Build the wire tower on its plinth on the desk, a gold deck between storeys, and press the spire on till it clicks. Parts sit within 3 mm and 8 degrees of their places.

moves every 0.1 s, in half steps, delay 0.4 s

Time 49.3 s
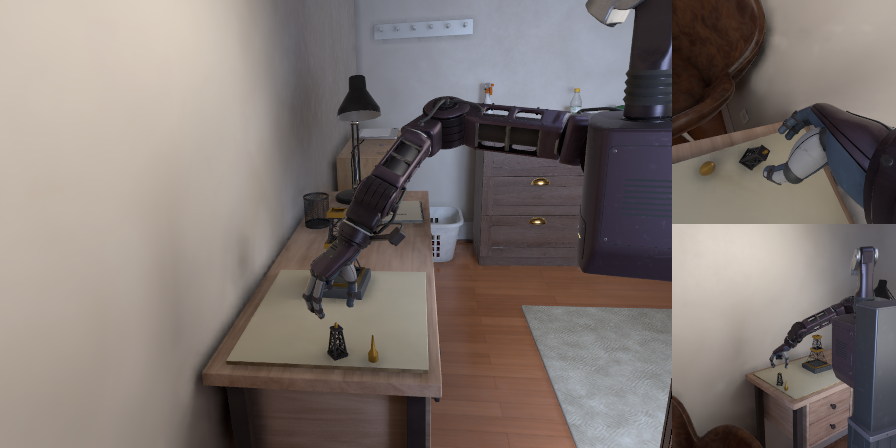C519 R493609450501600501412501452047t513510604i520569605m505569605r492534555l482532550e558540512

R507528503
R509546503t500501500i500498500m500498500
R511556502500500500500t500505500i500498500m500498500l500500499
R511558502t499500500i500499500m500500501
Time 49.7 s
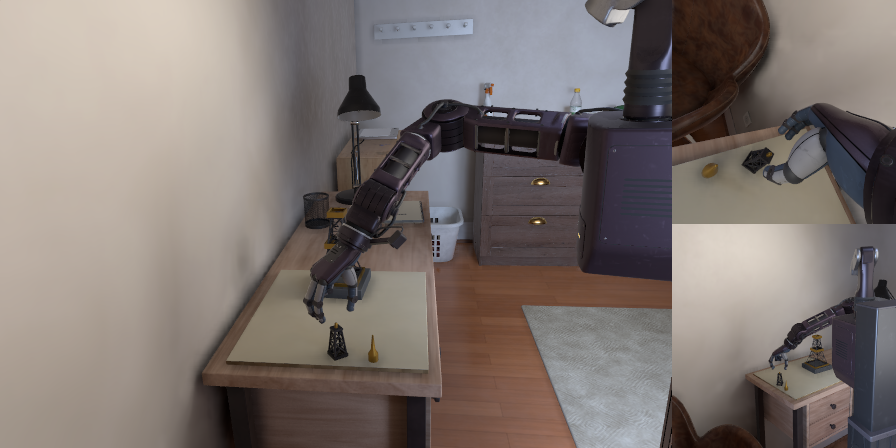C519 R493610449500600500413500451047t513510604i520569605m505569605r492534555l482532550e558541512

R509550503t500507499i499496499m500496499r500500499
R508538501t500501500i500499500m500499500r500500501
R510528500t500499500r500500501l500500501
R510516500t500498501
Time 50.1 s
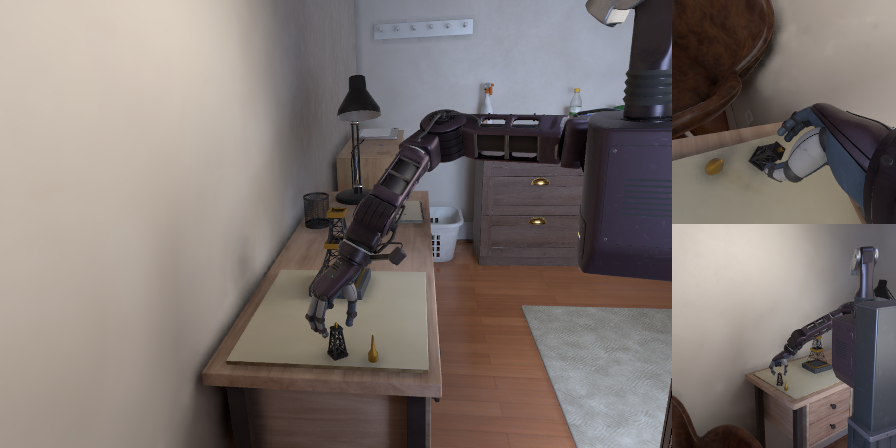C519 R494618449501600500413501450038t513514604i520565605m505565605r492534555l482532550e557546512

hold
Rr500500499
hold
hold
